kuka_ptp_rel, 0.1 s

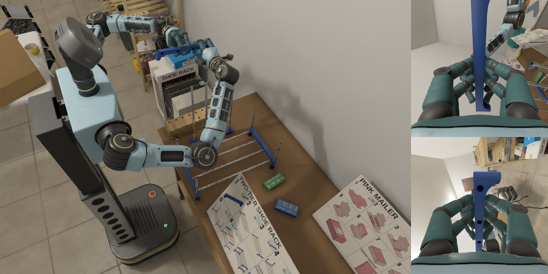R joints 65 20 -44 87 -66 57 -35, 509 91 550, -3 99 -12, -15 -12 -98, 19, tips 18 -18 131, 19 18 131, -19 17 131, -19 -18 130. L joints 89 72 -86 111 7 49 98, 446 101 560, 3 -99 11, -17 -11 -98, 11, tips 19 14 130, 19 -14 131, -19 -14 131, -19 14 130. Torso joints 811. Base. Camera 96 -802 1273, 26 53 -81, 89 -45 -1

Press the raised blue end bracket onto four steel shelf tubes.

R: GRIP(35.6)
L: GRIP(0.0)
